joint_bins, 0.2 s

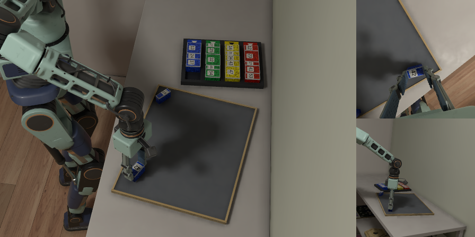R joints -70 -62 -120 103 -65 58 27, 214 -459 49, 0 0 -100, -76 -65 0, 49. Torso joints 425. Base. Camera 113 -1249 1288, 17 59 -79, 97 -25 2

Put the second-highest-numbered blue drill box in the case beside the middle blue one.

131 134 134 129 134 133 124 80 128 128 128 128
